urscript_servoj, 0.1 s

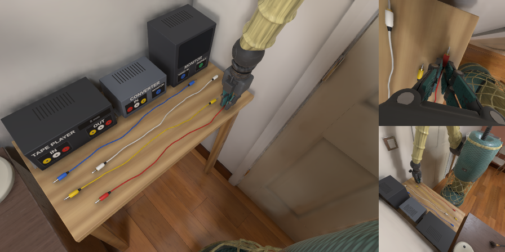R joints 142 3 -15 126 23 -16 53, 573 -356 28, 2 -2 -100, -100 -2 -2, 10. Torso joints 574. Camera 326 152 679, 34 -42 -84, -68 -73 9
servoj([2.4775, 0.0516, -0.2629, 2.2049, 0.3989, -0.2784, 0.9273])
rq_move(232)
set_torso([0.574])

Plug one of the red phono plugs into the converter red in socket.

servoj([2.5451, 0.0403, -0.2340, 2.2442, 0.3748, -0.2301, 0.8883])
rq_move(242)
